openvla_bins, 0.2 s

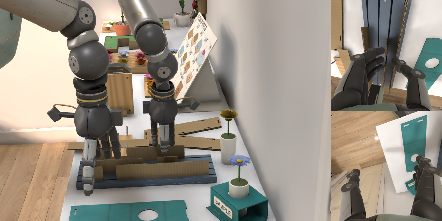R -139 119 1137, 3 92 39, 15 -39 91, 126, tips 0 -75 145, 23 74 147, 0 74 147, -23 74 147. L -6 90 1497, 1 86 51, 6 51 -86, 16, tips 0 20 144, 23 -13 146, 0 -13 146, -23 -13 146. Camera 771, -3 -92 -39

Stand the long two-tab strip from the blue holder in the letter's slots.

128 128 128 128 128 128 255 128 128 128 128 128 128 128 128 128 128 128 128 137 137 122 130 130 128 27 128 126 128 128 128 128 128 128 128 128 128 128
